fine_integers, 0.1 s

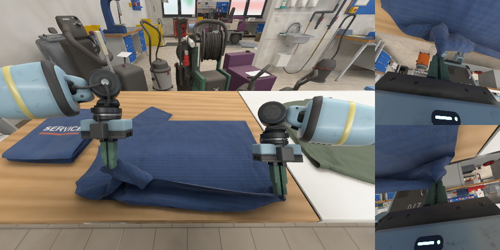R 354 -252 75, -79 1 -61, -1 -100 -1, 4. L 403 212 125, -60 0 -80, 0 -100 0, 4. Base. Head 0 42. Camera 218 0 434, 74 0 -67, 0 -100 0
35424,-25190,7526,-28101,120,13780,387,40290,21198,12477,29764,-55,-9969,369,0,0,0,-12,7336

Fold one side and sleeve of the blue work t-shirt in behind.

36037,-25183,7009,-28014,-1,14043,237,42115,21196,10958,29631,-54,-10358,336,-2,-2,0,-16,7336
